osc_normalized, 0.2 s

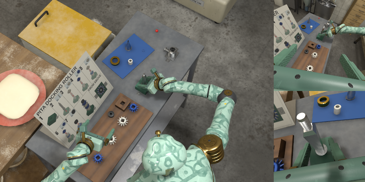R 608 -246 62, 69 32 -65, 42 -91 0, 46. L 395 118 355, 50 -71 -50, -80 -60 5, 110. Base. Camera -189 287 1910, 37 -23 -90, -53 -85 0

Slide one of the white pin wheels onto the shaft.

[-0.120, -0.045, 0.041, 0.004, 0.011, -0.013, 0.10, 0.000, 0.000, 0.000, 0.000, 0.000, 0.000, -1.00, 0.000, 0.000, 0.000]
